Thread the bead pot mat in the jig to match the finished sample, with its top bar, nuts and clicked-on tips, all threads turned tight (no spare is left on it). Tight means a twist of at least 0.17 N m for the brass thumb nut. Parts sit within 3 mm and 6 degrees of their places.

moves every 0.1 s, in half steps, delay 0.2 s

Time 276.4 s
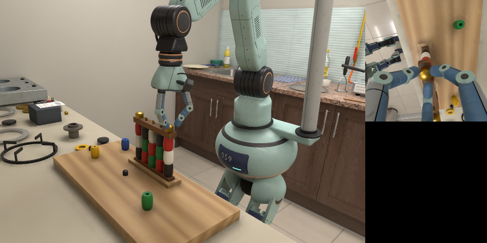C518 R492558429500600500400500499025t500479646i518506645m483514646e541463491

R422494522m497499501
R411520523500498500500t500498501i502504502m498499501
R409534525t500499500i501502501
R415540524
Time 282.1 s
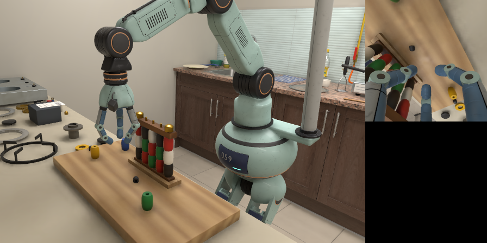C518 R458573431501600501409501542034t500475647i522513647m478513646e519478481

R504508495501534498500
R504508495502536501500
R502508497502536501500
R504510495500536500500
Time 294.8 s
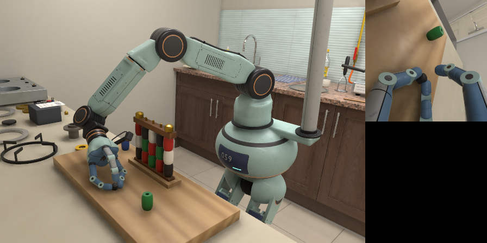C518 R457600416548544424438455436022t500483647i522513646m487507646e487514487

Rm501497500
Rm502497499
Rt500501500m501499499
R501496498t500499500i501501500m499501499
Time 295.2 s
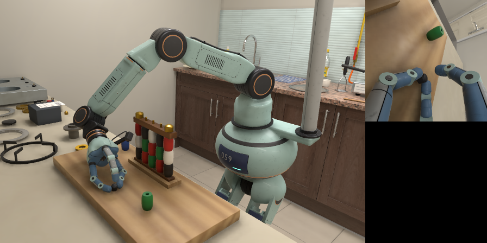C518 R457600416548544424438455436023t500485647i522513646m485509649e487514487

R501494498t500496500i503502500m497502500
R500494500t500494500i505503500m495503500
Rt500493500i502501500m493504499
Ri498499500m495502499
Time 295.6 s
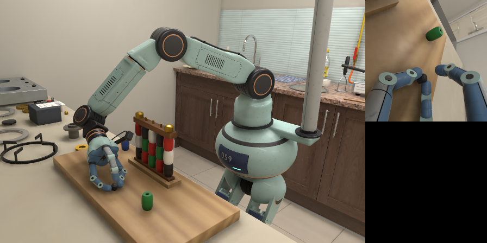C518 R457599416548544424438455436025t500483647i523513647m484510648e487514487

Ri495497500m498501499
hold
R500494500
R500468500502500501500
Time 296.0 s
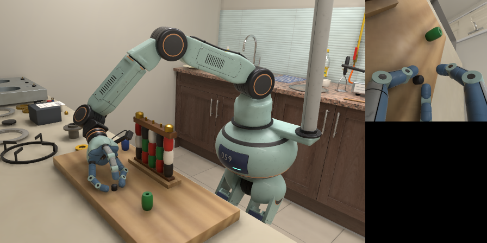C518 R457599416548544424438455436034t500476647i523513647m479512647e487514487

R500446500505500504500
R501456498515504506500
R501480498527508510500
R501494498533510512500
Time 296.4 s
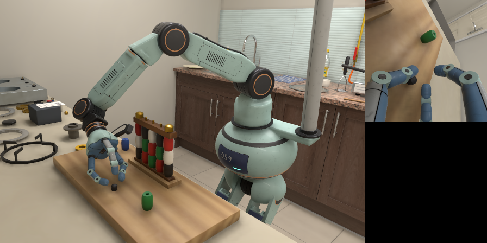C518 R457592416547546424439455435032t500476647i521512646m479512647e489508487

R502496497535510513500
R502496497535510513500
R502496497535510513500
R502498497535510513500
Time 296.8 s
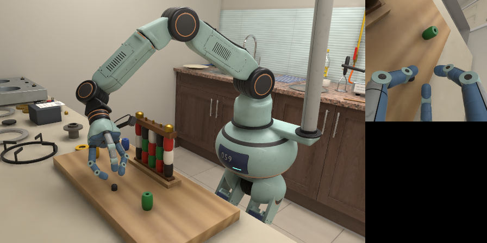C518 R457590416537565434437465430032t500476647i521512646m479512647e497497486

R502500497535510513500
R502500497535510513500
R504500495533508512500
R504500495535508513500
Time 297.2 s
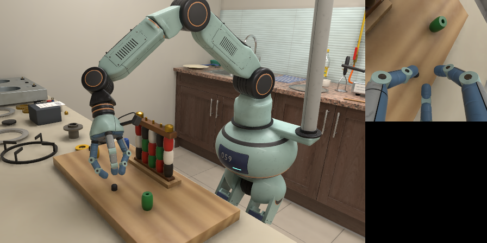C518 R457590416525583451435477428032t500476647i521512646m479512647e504490483

R502502497535510513500
R504502495532510514500
R504502495533510512500
R502502497532508511500
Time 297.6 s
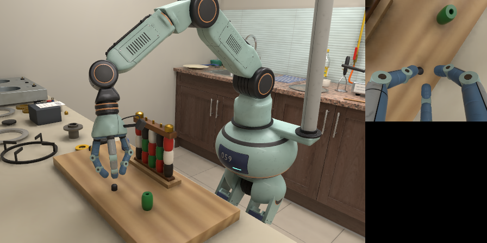C518 R457591416513595472431488428032t500476647i521512646m479512647e509488478

R502506497529508511500
R502516497521506508500
R502524497514504505500
R500516500508502503500
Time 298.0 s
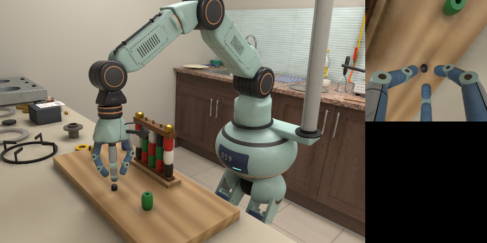C518 R457592416503600494427498432032t500476647i521512646m479512647e512490472

R500506500
hold
hold
R499502502t500503499i497498499m504497498
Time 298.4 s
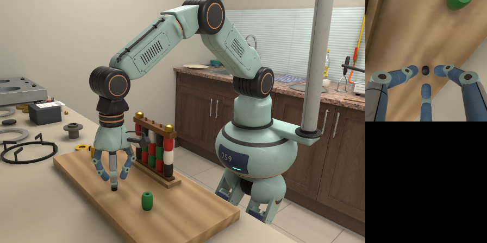C518 R457595416500600501426500433032t500476647i521512646m479512647e512493469

R496502505t500509496i489494495m512493494
Rt500504499i496498498m505497498
Rt500509497i489494495m511493495
Rt500499501i500500501m499500501
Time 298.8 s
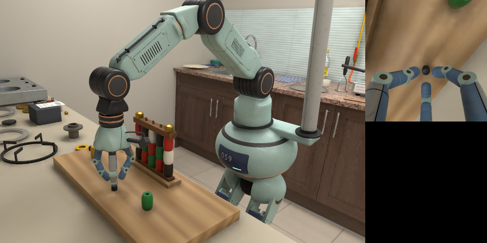C518 R457595416500600501426500433019t500482644i515509644m486508644e512493469

Rt500505498i493496497m507496497
R498502499t500499503i503502504m497502504
R498514499i502501504
R500526500t500500503i502501504m498501504
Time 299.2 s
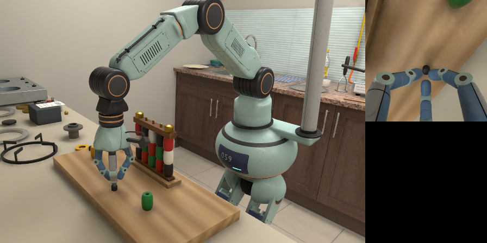C518 R457595416500600500426500433009t500485644i510506642m490505642e512493469

R500524500t500504500i498499501m502499501
R500518500t500505500i496497500m504498500
R500510500i495497500m502499500
Rt500504498i495497497m504498497
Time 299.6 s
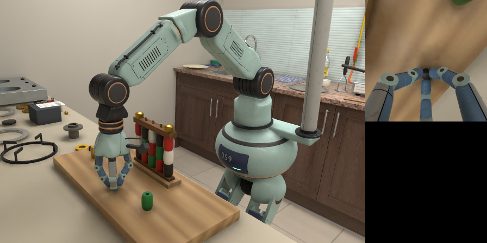C518 R457600416500600501426500433011t500486647i512507647m488507647e511495468

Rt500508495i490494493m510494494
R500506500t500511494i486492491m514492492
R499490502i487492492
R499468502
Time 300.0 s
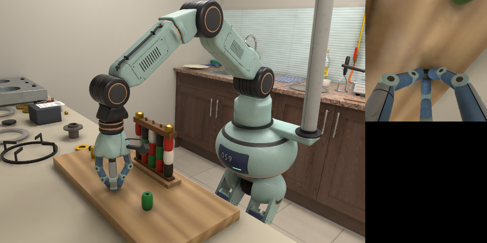C518 R457600416500600500426500433009t500487646i511506646m489506646e511495468

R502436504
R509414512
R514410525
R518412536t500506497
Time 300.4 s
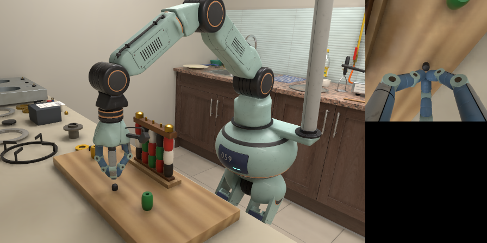C518 R457590417500600500426500433000t500492644i506503644m494503644e513491470

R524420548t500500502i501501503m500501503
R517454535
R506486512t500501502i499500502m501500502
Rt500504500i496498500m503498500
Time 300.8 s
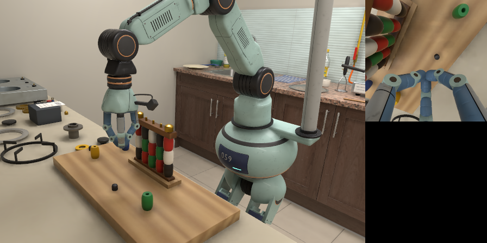C518 R461572425499600500426499433000t500491646i507504645m493504646e520479478

R498502499500500500500t500503500i497499500m502499500
R496516492t500501499i500500499m500500499
R488540479t500494499i505503499m495503499
R482568467t500488499i510506499m490505499
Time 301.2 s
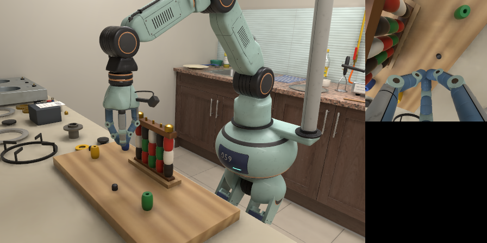C518 R461572426500600500426500433000t500492648i507504648m493504648e521477480

R480588463t500488500i510506500m489506500
R484584468m492504500
R491568481
R496542492
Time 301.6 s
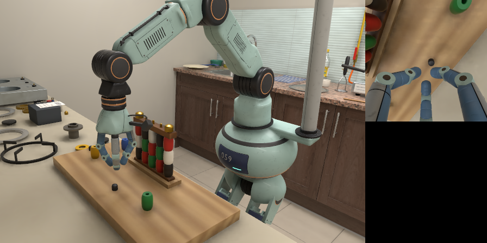C518 R458588419500600501426501433021t500481647i516509646m484509647e515486473

hold
R500502500
hold
hold
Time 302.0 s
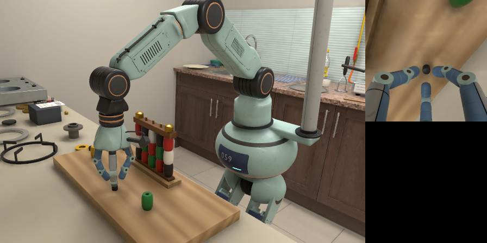C518 R457595417500600500426500433026t500479647i518511647m482510646e512492469

R500510500
R501524498
R500528497
R498522499
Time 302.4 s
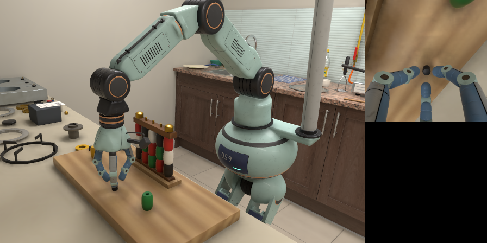C518 R457597417500600500426500433026t500479647i518511647m482510646e512493469

R500512500
hold
hold
Rt500503500i498499500m502499500
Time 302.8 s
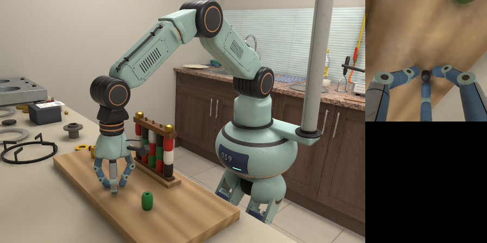C518 R457601416500600500426500433026t500479647i518511647m482510646e511495468

Rt500505500i496497500m504498500
Rt500505500i496497500m504498500
Rt500505500i495497500m504498500
Rt500505500i495497500m504498500
Rt500505500i495497500m504498500
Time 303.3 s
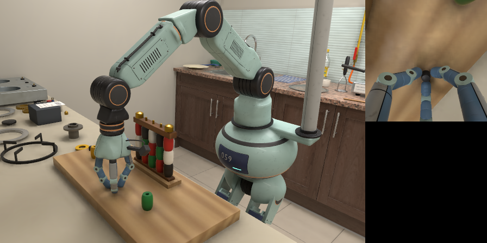C518 R457601416500600500426500433017t500484647i515508647m485509647e511495468

Rt500501499i498499499m501499499
Rt500505497i493496496m506496496
Rt500509495i488494493m512493493
Rt500511494i486492491m514492492
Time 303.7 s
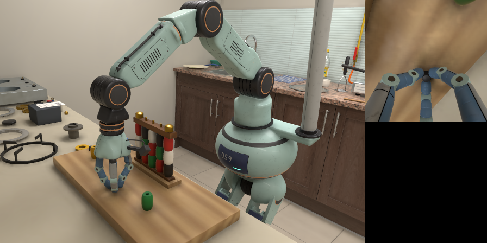C518 R457601416500600500426500433013t500486647i512507647m486508647e511495468

Ri487493492
Rt500510495
hold
hold
